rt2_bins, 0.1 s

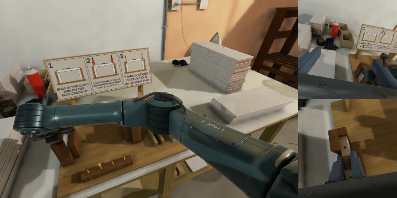R 556 121 112, 57 0 -82, 0 -100 0, 15. L 444 301 344, 94 -19 -30, -19 -98 2, 110. Base. Head -22 36. Camera 110 -33 512, 76 -30 -58, -37 -93 0

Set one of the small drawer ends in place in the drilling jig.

0 128 128 128 128 128 128 254 128 128 128 128 128 128 0 128 128 128 128 128
